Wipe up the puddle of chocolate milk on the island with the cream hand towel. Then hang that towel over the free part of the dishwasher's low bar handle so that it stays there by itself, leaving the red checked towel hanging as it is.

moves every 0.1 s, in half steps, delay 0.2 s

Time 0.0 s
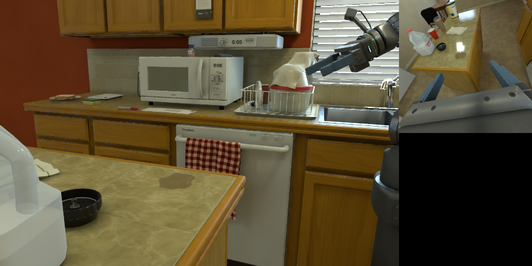C514 R569516453411545502504505600110

hold
R488504499
R467508500500500500495
R439514498
R416520497500500500497
R400526496
R394526497502500501497
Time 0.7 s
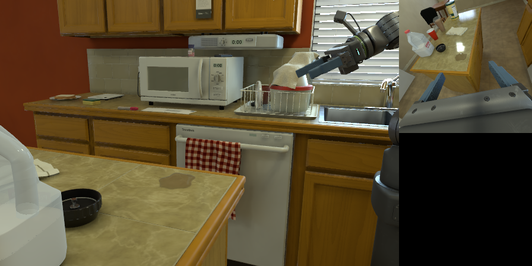C514 R557518452411545502504505600102

R392526496
R390526497502498501496
R391526495
R388526496500500500497
R390526497500500500500
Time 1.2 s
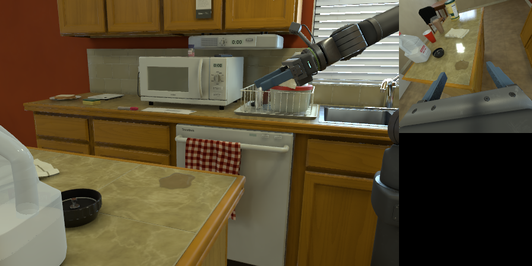C514 R529526451411545502503503600095

R391524498502500501497
R389524494
R391522495502500501497
R389524494
R391522495502498501496
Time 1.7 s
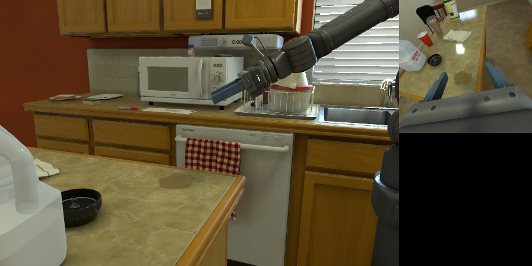C514 R499533450411546502504502600086

R390524497
R392522496500500500497
R389522494
R389522494502500501497
R388522496
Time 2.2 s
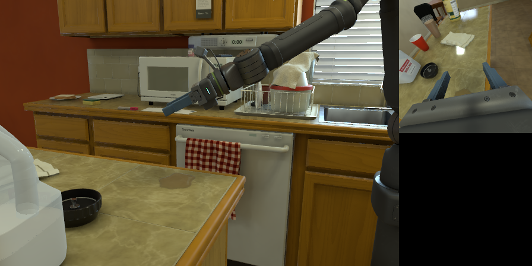C514 R471540449411546502503502600079

R389522494501500503496
R388522496
R388522496502498501497
R390522497
R386524494502500501497
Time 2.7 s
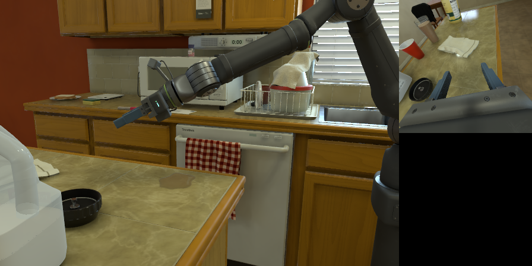C514 R442547448411545502503501600069

R393520494
R396522494
R418516494500498500500
R441512495
R466502497
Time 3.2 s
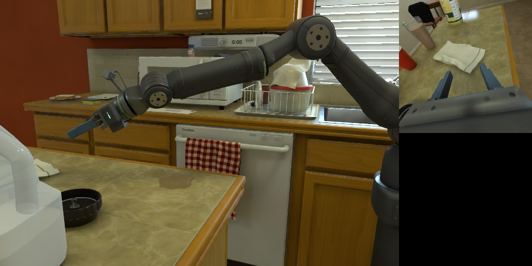C514 R415554447411546502502500600066

R487500498
hold
hold
R498502499500500500494
R488514499
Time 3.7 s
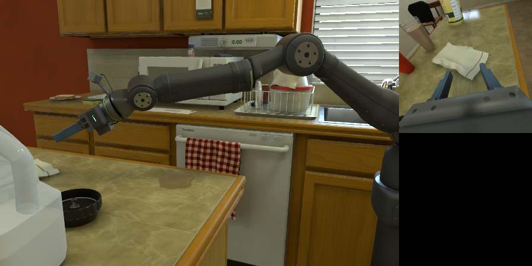C514 R410555446411546502502500600066

R477532502500500500483
R463550505
R453562505500500500493
R455568504
R462562504
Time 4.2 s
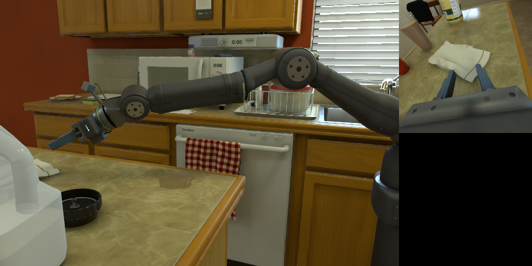C514 R403564447411546502502500600042

R472554503
R482546502
R491534499
R494528498501500503497
R497514501
